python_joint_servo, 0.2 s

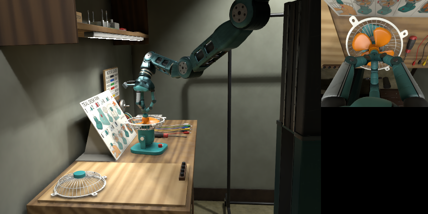R joints 51 51 52 41 -109 88, 464 -376 200, -1 -1 -100, -61 -79 1, 0, tips 0 -9 151, 7 4 150, -8 4 150. Torso joints 817. Base. Camera 383 1102 495, 1 -98 -19, -100 0 -3
arm.servo_j([0.898, 0.890, 0.915, 0.712, -1.908, 1.535])
arm.gripper.move(0.000)
arm.move_thumb(0.000, -0.009, 0.151)
arm.move_index(0.007, 0.004, 0.150)
arm.move_middle(-0.008, 0.004, 0.150)
torso.move(0.817)
base.move(0.000, 0.000, 0.000)

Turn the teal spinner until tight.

arm.servo_j([0.893, 0.952, 0.780, 0.687, -1.963, 1.346])
arm.gripper.move(0.008)
arm.move_thumb(0.000, 0.007, 0.141)
arm.move_index(-0.014, -0.008, 0.136)
arm.move_middle(0.012, -0.007, 0.136)
